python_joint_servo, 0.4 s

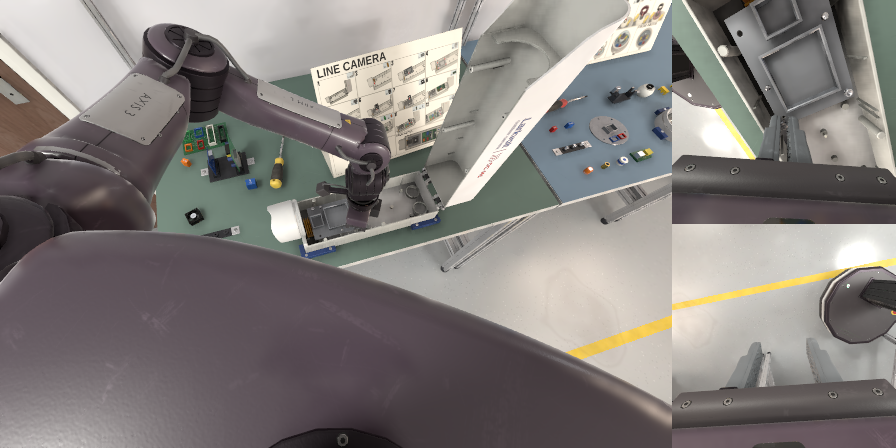R joints 47 133 -97 122 -42 5 48, 107 -541 1046, 0 0 -100, -50 86 0, 50. L joints 76 21 -114 89 -61 -12 74, 421 72 914, 0 0 -100, 99 11 0, 8. Torso joints 912. Base. Head 20 66. Camera 110 18 1600, 38 14 -91, 34 -94 0
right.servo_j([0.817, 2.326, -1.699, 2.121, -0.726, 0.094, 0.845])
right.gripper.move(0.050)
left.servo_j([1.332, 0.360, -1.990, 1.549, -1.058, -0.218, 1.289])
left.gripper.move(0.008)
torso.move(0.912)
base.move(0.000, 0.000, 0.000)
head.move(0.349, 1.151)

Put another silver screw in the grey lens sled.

left.servo_j([1.313, 0.353, -1.998, 1.526, -1.040, -0.224, 1.275])
left.gripper.move(0.000)
